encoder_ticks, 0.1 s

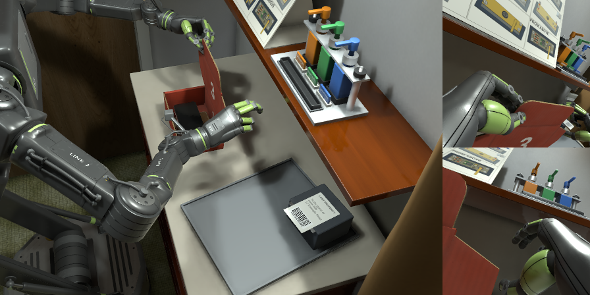R joints 60 43 -97 101 -52 -63 136, 594 -125 983, 84 31 -45, 51 -14 85, 60, tips 15 9 124, 23 85 125, 6 84 125, -10 40 66, -22 39 59. L joints 38 54 -47 95 141 -21 -12, 547 145 1042, 6 -95 -29, -97 1 -25, 0, tips 16 -41 124, 23 -55 126, 6 -53 124, -10 -41 57, -21 -41 52. Torso joints 465. Base. Camera 262 -930 1781, 21 66 -72, 96 -29 1
2728,2539,939,3199,1453,1335,3599,60,15,9,124,23,85,125,6,84,125,-10,40,66,-22,39,59,2476,2659,1513,3127,3648,1808,1910,0,16,-41,124,23,-55,126,6,-53,124,-10,-41,57,-21,-41,52,465,0,0,2048

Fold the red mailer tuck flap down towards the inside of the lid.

2728,2539,940,3198,1453,1336,3600,60,15,9,124,23,85,125,6,84,125,-10,40,67,-21,39,59,2349,2591,1673,3132,3617,1772,1754,0,17,-59,117,22,-46,122,6,-48,122,-11,-41,57,-21,-42,51,465,0,0,2048
